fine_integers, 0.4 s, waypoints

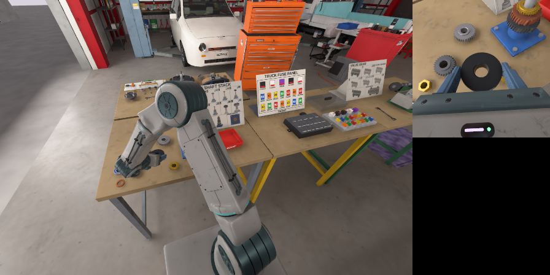R 560 195 111, 66 -38 -65, -49 -87 0, 76. Camera 2 124 723, 68 -24 -69, -33 -95 0
56036,19486,11098,25815,-6804,11971,7563

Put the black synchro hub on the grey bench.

54547,22676,3504,26098,-6257,12095,6538
